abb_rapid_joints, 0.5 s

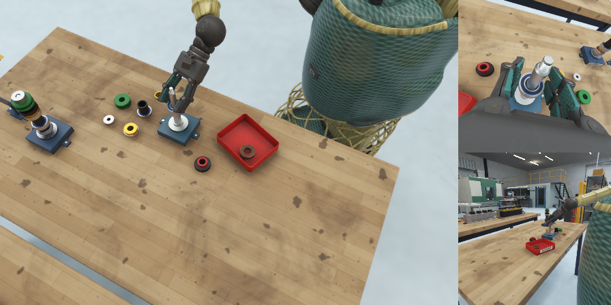R joints 127 40 62 128 57 48 79, 703 2 152, 70 37 -61, 48 -88 1, 48. Torso joints 398. Camera 805 639 966, -20 -44 -87, -92 39 1
MoveAbsJ [127.4,39.5,62.4,128.1,57.2,47.8,79.1], vmax, fine, tool0;
g_MoveTo 48.4;
Set_torso [397.9];

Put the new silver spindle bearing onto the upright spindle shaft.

MoveAbsJ [122.6,40.2,62.3,130.0,46.1,49.0,85.3], vmax, fine, tool0;
g_MoveTo 38.6;
